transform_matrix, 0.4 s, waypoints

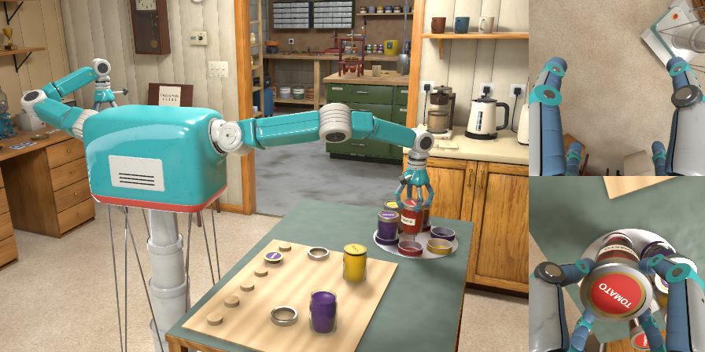R 184 -819 1014, -1 1 -100, 93 36 0, 64, tips 0 -39 122, 39 0 122, 0 38 123, -39 0 123. L 346 439 1198, 0 0 -100, 0 -100 0, 126, tips 0 73 123, 73 0 123, 0 -73 123, -73 0 123. Base. Camera -1396 -878 1645, 89 32 -33, 33 -94 -3
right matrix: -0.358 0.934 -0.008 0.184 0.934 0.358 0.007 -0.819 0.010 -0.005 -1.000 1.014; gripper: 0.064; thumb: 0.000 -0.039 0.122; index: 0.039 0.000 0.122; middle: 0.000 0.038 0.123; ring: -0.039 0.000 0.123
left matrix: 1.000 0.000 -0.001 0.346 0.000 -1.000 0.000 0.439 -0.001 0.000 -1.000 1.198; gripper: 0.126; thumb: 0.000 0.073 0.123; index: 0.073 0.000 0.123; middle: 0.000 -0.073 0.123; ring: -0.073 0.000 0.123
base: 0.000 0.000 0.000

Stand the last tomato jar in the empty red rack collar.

right matrix: -0.356 0.934 -0.005 0.187 0.934 0.356 0.001 -0.820 0.003 -0.004 -1.000 0.948; gripper: 0.050; thumb: 0.000 -0.010 0.112; index: -0.001 0.000 0.105; middle: 0.000 -0.002 0.104; ring: 0.001 0.000 0.105
left matrix: 1.000 0.000 -0.001 0.346 0.000 -1.000 0.000 0.440 -0.001 0.000 -1.000 1.198
